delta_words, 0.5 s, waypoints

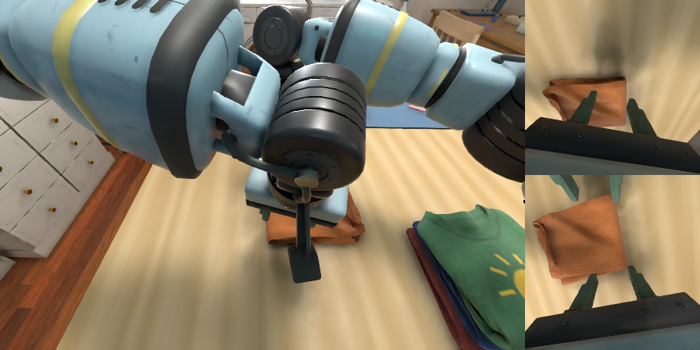R 35 297 307, 2 98 -22, -100 1 -4, 54. L 38 300 175, -1 98 21, -96 -6 26, 54. Base. Camera 1171, 0 75 67, 100 0 0

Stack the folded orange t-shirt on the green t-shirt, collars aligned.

R left 7 down 12 near 13 tipaway 0 L left 7 down 11 away 2 ccw 17 tipright 4 B500500500
